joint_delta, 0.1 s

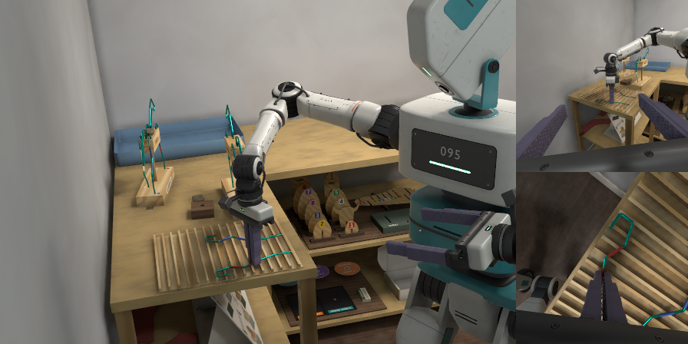R joints -48 102 32 112 -89 72 31, 373 -418 846, 0 0 -100, -2 -100 0, 3. L joints 14 21 6 135 -83 82 -24, 349 55 1089, 16 -98 -15, -98 -17 8, 128. Torso joints 336. Base. Camera 1200 683 1639, -57 -73 -37, -77 64 -7

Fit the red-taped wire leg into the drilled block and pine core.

R519483500509494521499497 L500500500501500500501500 B500500500
